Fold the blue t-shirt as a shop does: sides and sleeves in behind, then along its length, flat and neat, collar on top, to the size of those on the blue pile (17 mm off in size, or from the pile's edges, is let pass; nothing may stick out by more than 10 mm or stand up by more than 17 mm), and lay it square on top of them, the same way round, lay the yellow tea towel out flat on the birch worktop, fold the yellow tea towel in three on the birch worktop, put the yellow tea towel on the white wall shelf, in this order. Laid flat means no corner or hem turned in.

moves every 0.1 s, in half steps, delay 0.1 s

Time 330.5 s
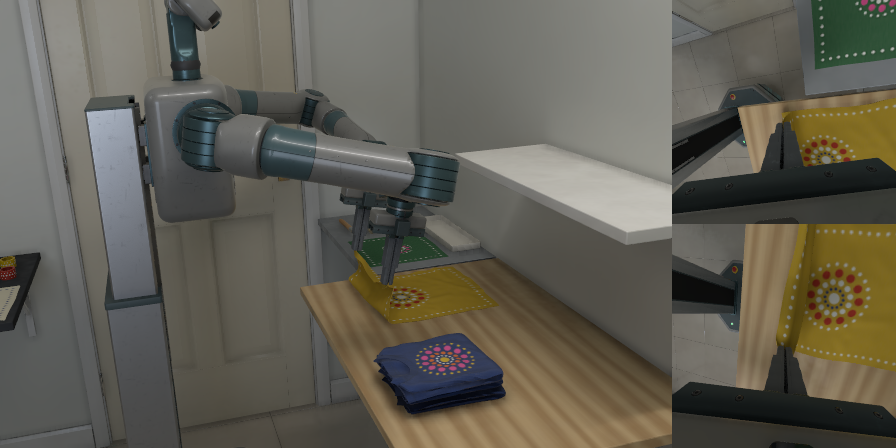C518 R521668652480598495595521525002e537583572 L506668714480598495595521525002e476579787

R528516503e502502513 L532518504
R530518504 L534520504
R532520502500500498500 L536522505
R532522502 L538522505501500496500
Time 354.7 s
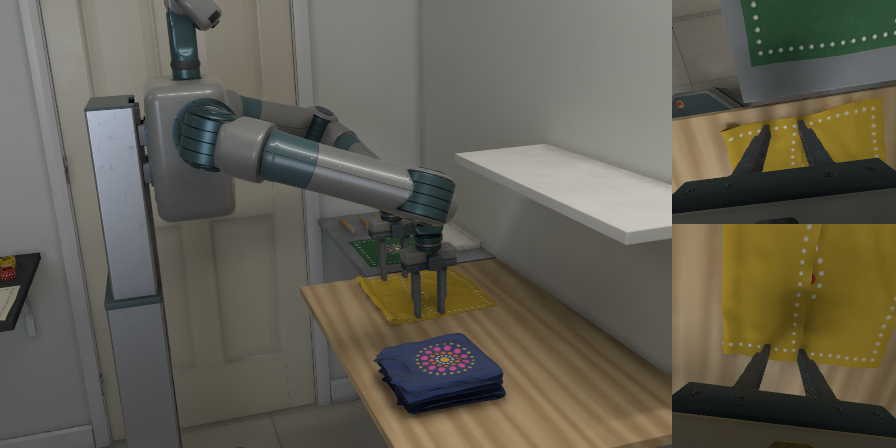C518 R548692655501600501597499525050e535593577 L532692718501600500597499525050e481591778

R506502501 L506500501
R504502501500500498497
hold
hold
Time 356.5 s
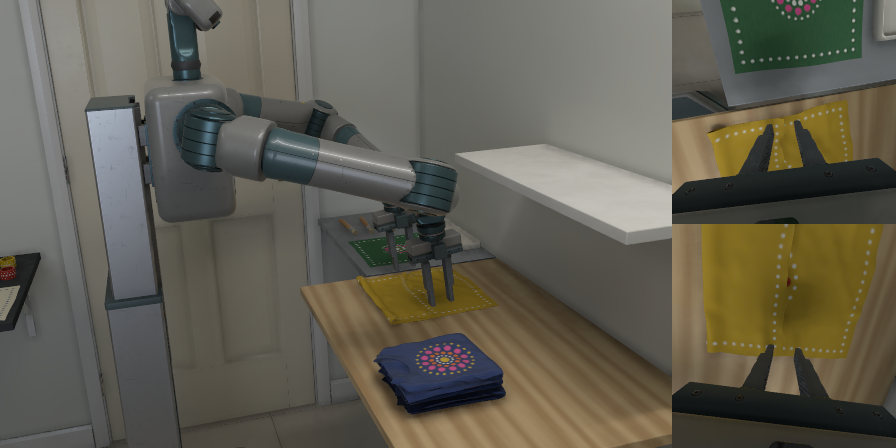C518 R557686659513599503596486525035e536589577 L541685721514599504596486525034e481586780

R540498516503500492497 L540498516501500492500
R536500513501500492500 L536500513503500492500
R532500512501500492500 L532500512503500494496
R527500509 L525500509501500494500
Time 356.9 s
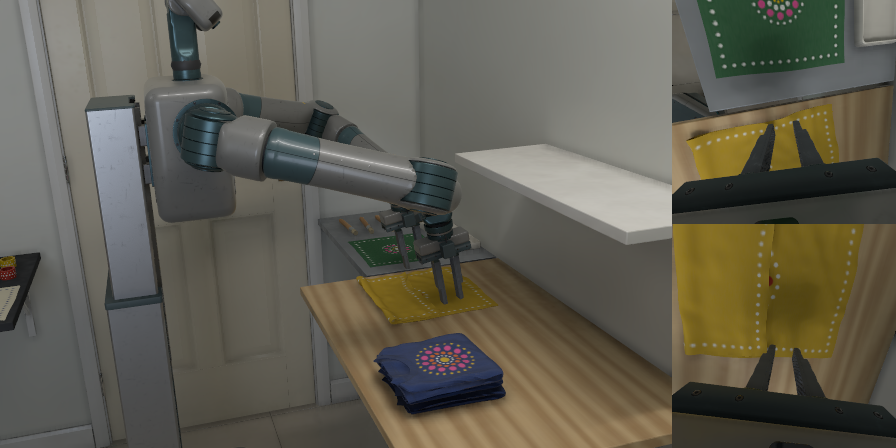C518 R564686662518598505595482524032e537589580 L547685724518598505595481524030e482587779

R519500508 L521500506
hold
R504498503500500498500 L506498501500500498500
hold
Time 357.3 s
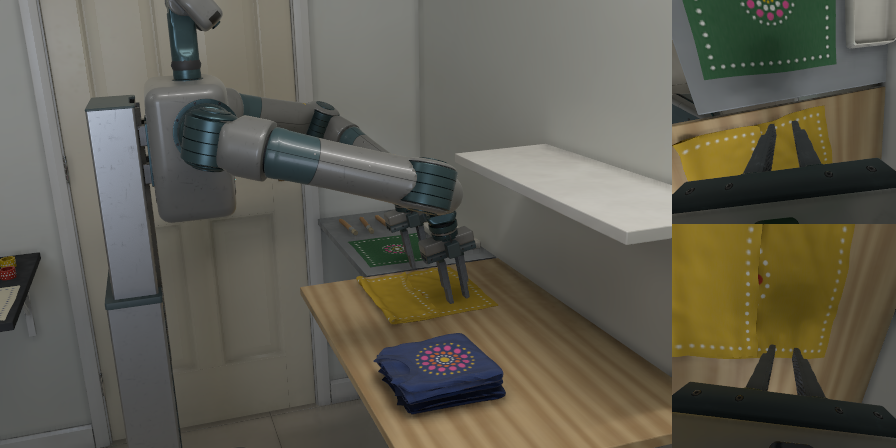C518 R567686663519598505595480524032e537589582 L551686725520598505595480524030e482587778

hold
hold
Re498510502
Re491532494
Re484554489
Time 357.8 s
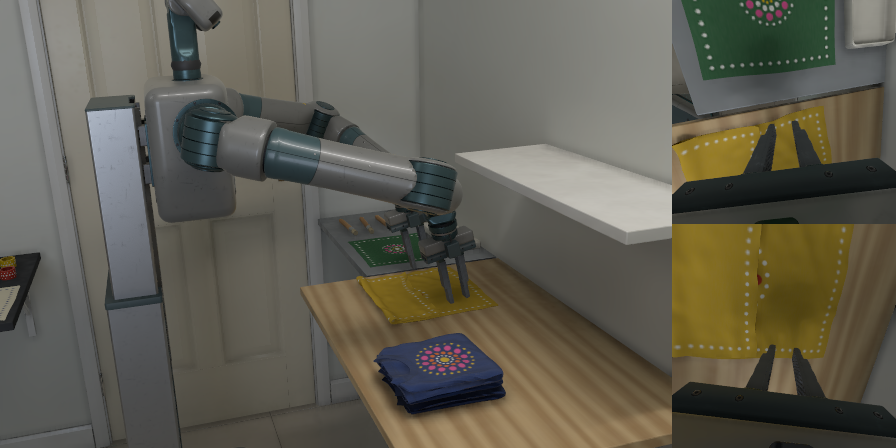C518 R568686663520598505595479524032e537590582 L551686725520598505595479524030e482587778

Re478568488 Le505496495
Re476570489
Re473570493
Re472570497
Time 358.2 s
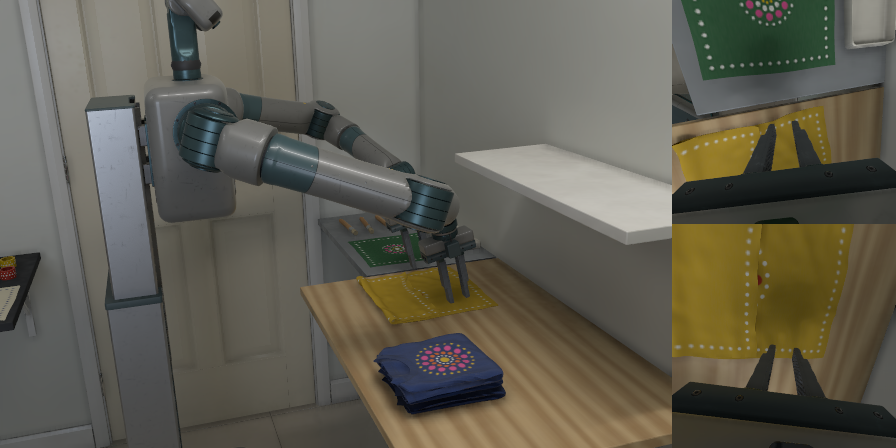C518 R567686663520598505595480524032e534599579 L551686725520598505595479524030e483587778

Re471568501
Re477552502
hold
hold
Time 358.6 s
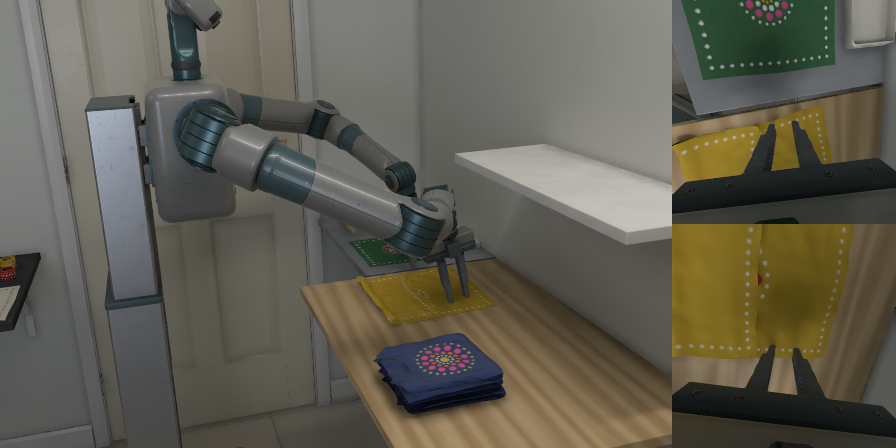C518 R567686663519598505595480524032e529610578 L551686725520598505595479524030e483587778

hold
R500498500
R508500501 L506500501
R516502503500500502497 L515502505500500502500
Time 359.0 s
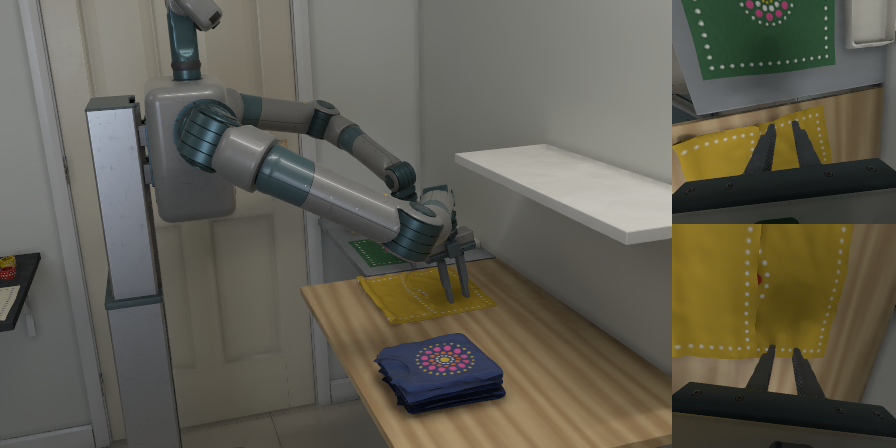C518 R568686663520598505595479524032e529611579 L551686725520598505595479524030e483587778

R528504505 L527504507499500504500
R535506507499500504500 L535504510499500506497
R543506508499500506500 L541504512499500508500
R547506511499500506500 L544504514499500508500
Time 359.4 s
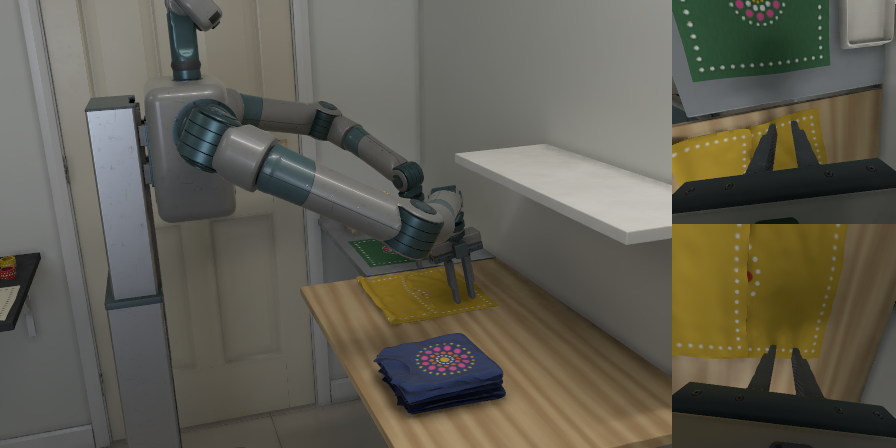C518 R572687664518598505595481524029e529610581 L556687727518598505595482524027e484587776

R547506511499500506500 L544504514499500506500
R543506510 L540506514499500506500
R535506507499500504500 L535504510
R528504505 L527502507499500504500
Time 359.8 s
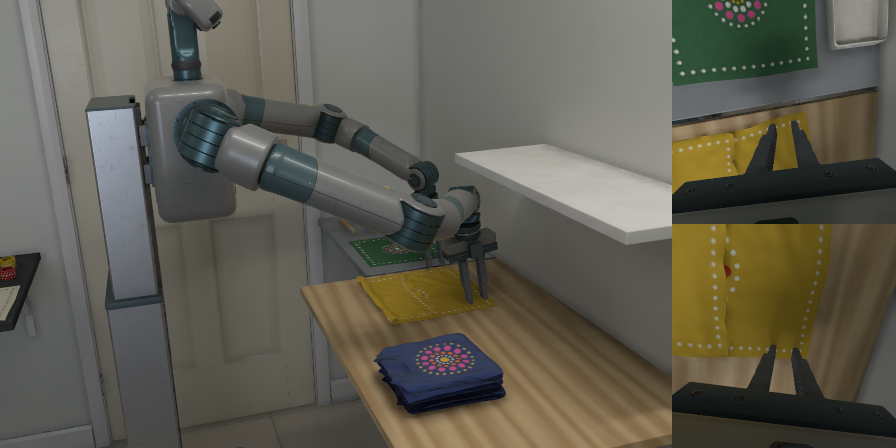C518 R580689666514599504596485525029e531609588 L563688729513599504596487525027e488588771

R518500503 L517500505
L508498501
hold
hold
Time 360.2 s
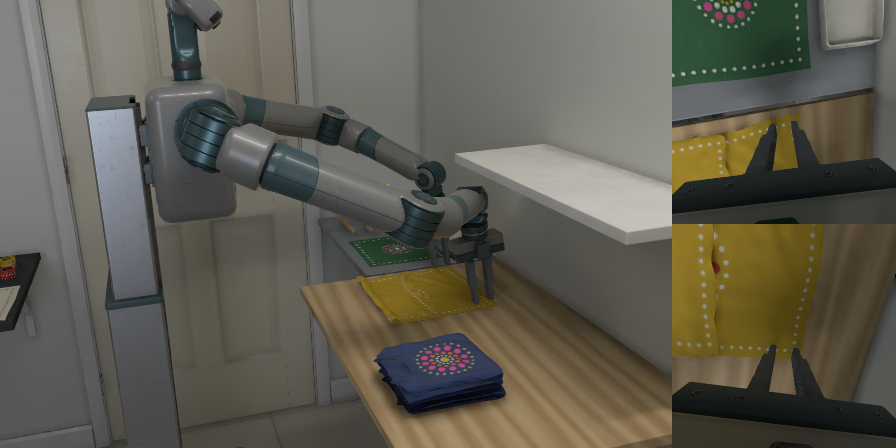C518 R584689667513599504596486525029e531608591 L566688730511599503596488525027e490589768

hold
R500500498500500502500 L500498500
R504500501 L502498500500500502500
R506500501497500506500 L506500501497500504500
R508498503497500506500 L506500501497500506500
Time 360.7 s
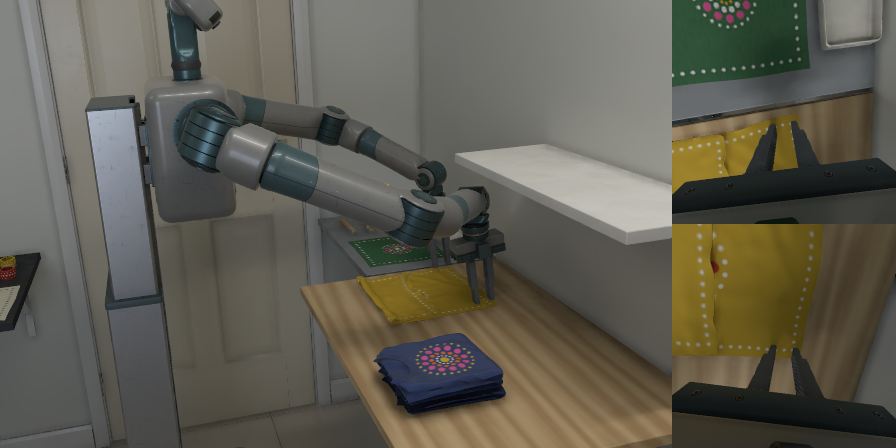C518 R584689666512599504596487525029e531608592 L567688730511599503596488525027e490589767

R509500504497500508500 L508502503499500508500
R509502504498500510500 L508504503499500508500
R512506502498500510500 L508506501498500510500
R510506502498500512500 L506508501499500508500
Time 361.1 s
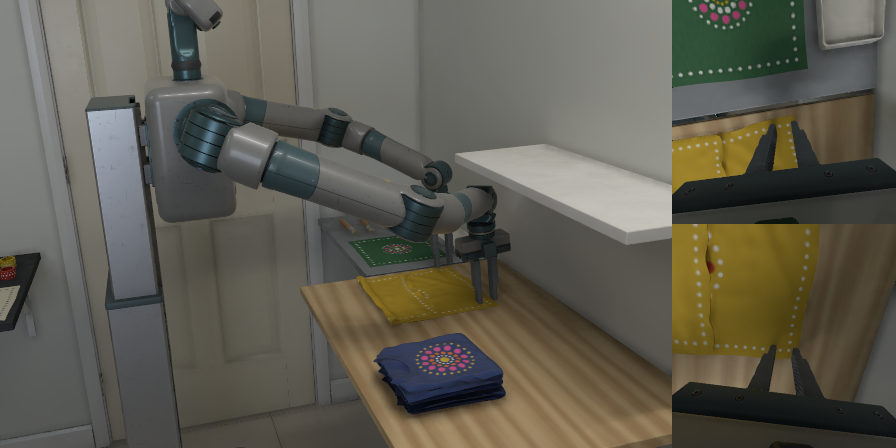C518 R586690667507600502597492525029e532607597 L569689731507600502597493525027e492590764

R508508501496500509500 L506510501499500508500
R504508501499500508500 L502512500499500508500
R502508500499500506500 L502512500
R502508500499500504500 L500510500499500504500
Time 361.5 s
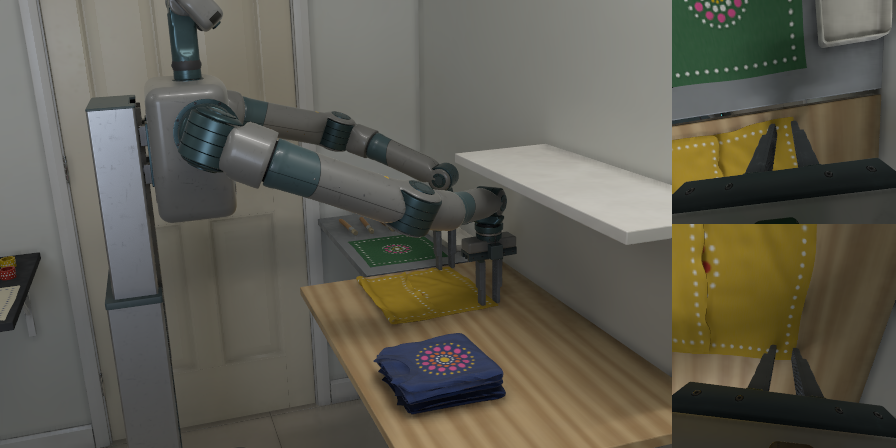C518 R588692668502600501597498525029e531606603 L570691731501600501597498525027e494592760

R500506500
R500502498498500500497
R498502498500500500509
hold
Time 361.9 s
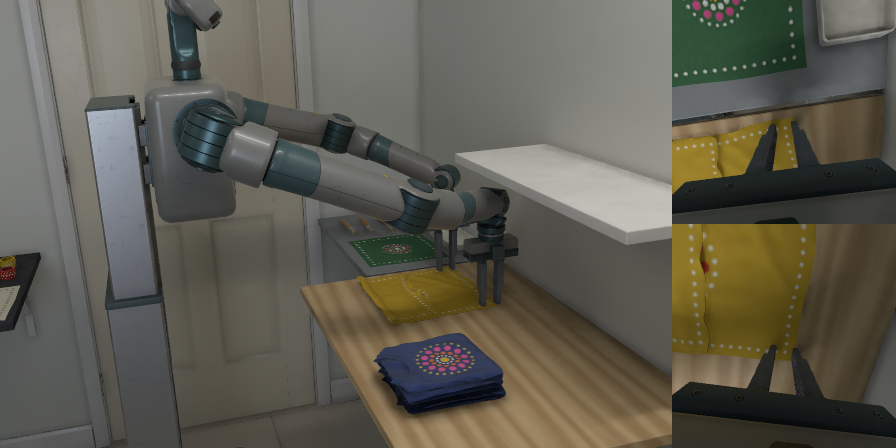C518 R588692668500600500597500525026e531606606 L570692731500600500597500525027e495594758

hold
L498500500
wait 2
R494502497500500500496 L494500499500500500496
R491502496500500500490 L490500498500500500492
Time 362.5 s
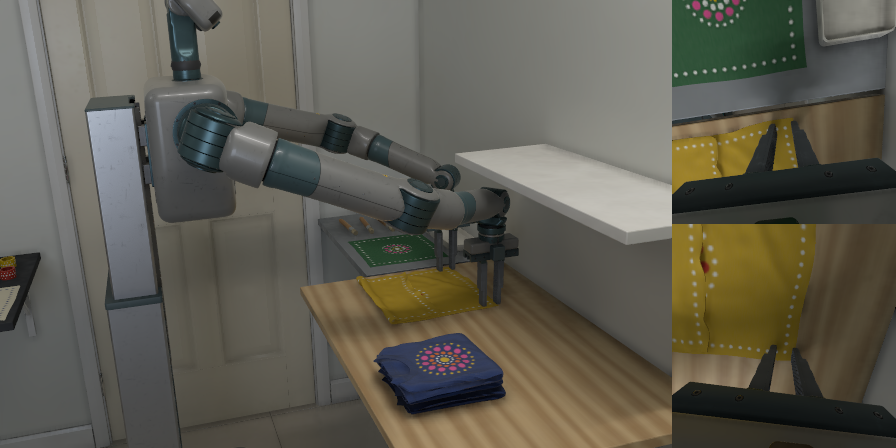C518 R588692668500600501597500525028e531606606 L570692731500600500597500525027e495594758

R489502496 L488500498
R487502495500500500496 L489500496500500500494e500498498
R487502495 L487500495e502496498
R487502495500500500493 L487500495500500500493
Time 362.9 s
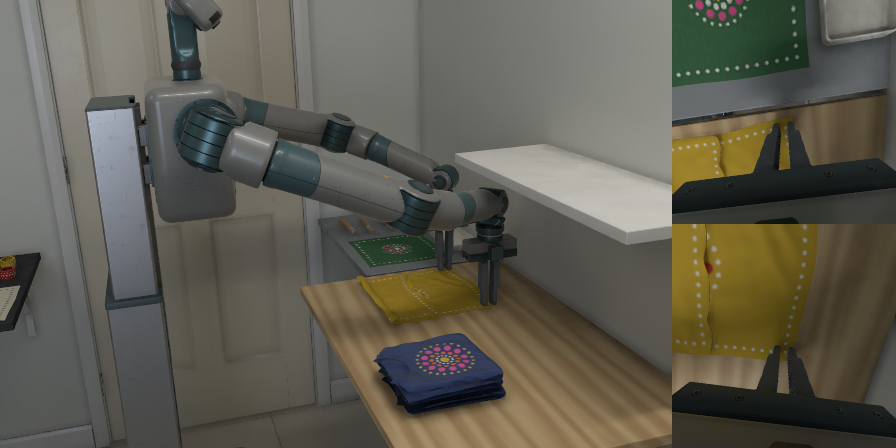C518 R587692667500600501597500525014e531607605 L569692730500600500597500525013e494593759

R489502496500500500493 L490500498500500500493
R492502497500500500495 L494500499500500500495
hold
L496500499
